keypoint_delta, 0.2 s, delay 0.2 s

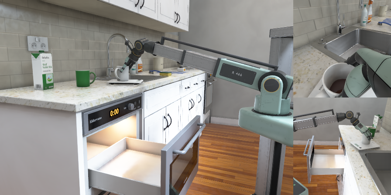R -156 90 1530, -57 82 0, 0 0 100, 80, tips 15 2 126, 20 101 126, 4 91 126, -12 99 121. Camera 579, 0 17 98, 100 0 0

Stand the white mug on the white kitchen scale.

R500500500500499495500500504t500498501i500502500m501503500r500502500
